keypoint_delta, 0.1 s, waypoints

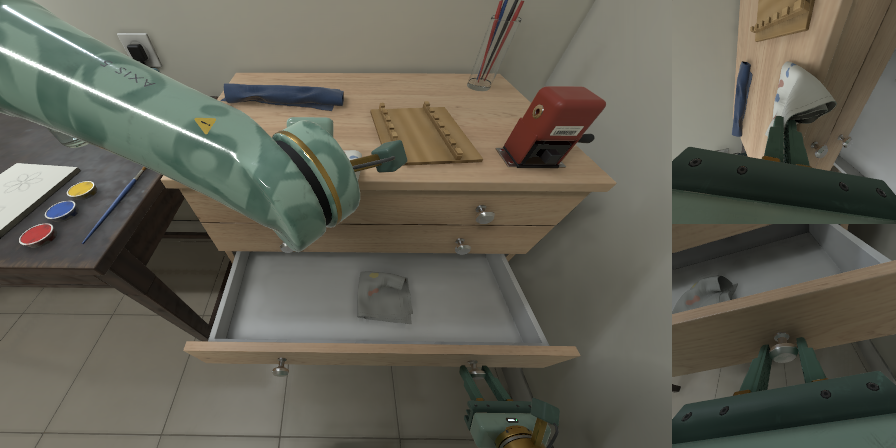R 288 592 93, 1 53 85, 100 -1 -1, 34. L -26 234 313, 1 53 85, -1 85 -53, 4. Base. Head 0 50. Camera 1107, 0 77 64, 100 0 0

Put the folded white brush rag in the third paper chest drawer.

R501499501508502498488503499 L504469512492528476490524487 B500500500 E499500
